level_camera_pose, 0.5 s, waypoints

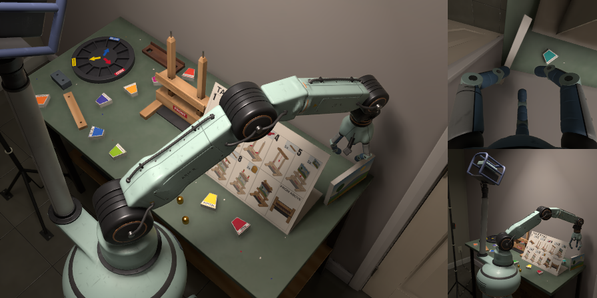R 366 1111 790, 4 100 4, -55 -1 84, 49, tips 0 -33 146, 28 16 147, -28 16 147. Base. Camera 1304, 0 81 58, 100 0 0
R591778447504600504445499584049t500500500i500500500m500500500 B500500500

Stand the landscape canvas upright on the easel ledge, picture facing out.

R596789442501600500441500580049t500499500
